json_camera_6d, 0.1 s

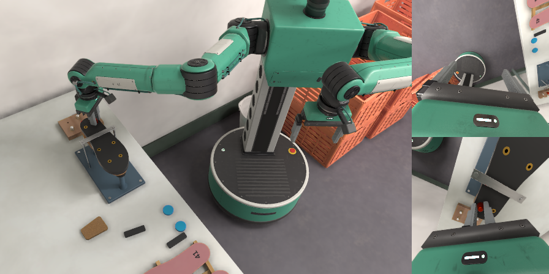R -390 -62 1251, -6 64 77, -26 73 -63, 16. L 303 2 990, -7 64 77, -100 -2 -8, 110. Base. Camera 1125, 7 -64 -77
{"right": {"position": [-0.390, -0.062, 1.251], "rotation": [0.963, 0.240, -0.123, -0.263, 0.729, -0.632], "gripper": 0.016}, "left": {"position": [0.303, 0.002, 0.990], "rotation": [0.035, 0.772, -0.635, -0.997, -0.018, -0.077], "gripper": 0.110}, "base": [0.000, 0.000, 0.000]}

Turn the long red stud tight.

{"right": {"position": [-0.392, -0.063, 1.252], "rotation": [0.728, 0.558, -0.398, -0.682, 0.531, -0.503], "gripper": 0.010}, "left": {"position": [0.302, 0.002, 0.990], "rotation": [0.035, 0.772, -0.634, -0.997, -0.017, -0.075], "gripper": 0.110}, "base": [0.000, 0.000, 0.000]}
